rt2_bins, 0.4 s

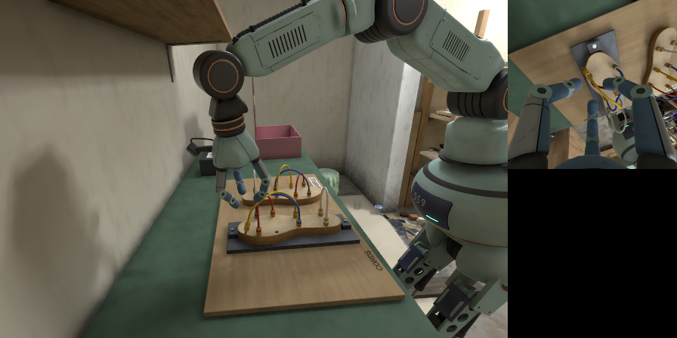R 597 126 150, -12 -15 -98, -75 -64 18, 37, tips 0 -27 146, 23 13 146, -23 14 146. Base. Camera 593 605 393, -4 -93 -36, -100 6 -5

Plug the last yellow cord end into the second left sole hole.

0 136 125 122 149 147 80 188 128 128 128 128 128 128 128 128 128 128 128 128
